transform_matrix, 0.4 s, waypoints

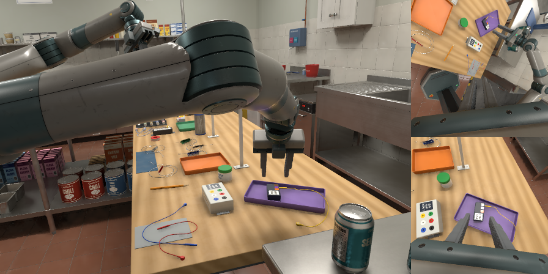R 765 -419 109, 42 28 -86, 55 -83 0, 54. L 622 -31 402, -25 -56 -79, 9 -82 56, 17. Camera 66 -807 479, 69 66 -30, 68 -73 -6
right matrix: 0.718 0.554 0.422 0.765 0.477 -0.832 0.281 -0.419 0.507 0.000 -0.862 0.109; gripper: 0.054
left matrix: 0.963 0.092 -0.253 0.622 -0.069 -0.823 -0.564 -0.031 -0.260 0.560 -0.786 0.402; gripper: 0.017

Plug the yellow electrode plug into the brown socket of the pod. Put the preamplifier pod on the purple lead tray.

right matrix: 0.720 0.555 0.416 0.760 0.479 -0.832 0.281 -0.422 0.502 -0.003 -0.865 0.121
left matrix: 0.963 0.092 -0.252 0.623 -0.069 -0.824 -0.563 -0.032 -0.259 0.559 -0.787 0.402
